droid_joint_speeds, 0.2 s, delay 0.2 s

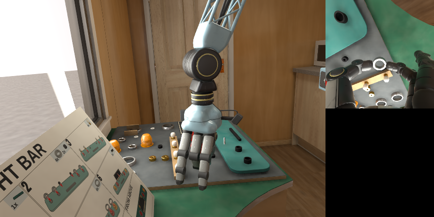R joints -26 39 -1 116 2 25 -50, 591 254 55, 1 1 -100, 28 96 1, 31, tips 0 -29 158, 30 100 174, 0 25 160, -30 101 173. Torso joints 592. Base. Camera 550 847 381, 24 -94 -26, -97 -22 -9

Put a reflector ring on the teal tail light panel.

[0.01, -0.20, 0.02, 0.50, -0.02, -0.29, 0.02, 0.89, 0.000, 0.000, 0.000, 0.000, 0.000, 0.000, 0.000, 0.000, 0.000, 0.000, 0.000, 0.000, 0.000, 0.000, 0.000, 0.00]
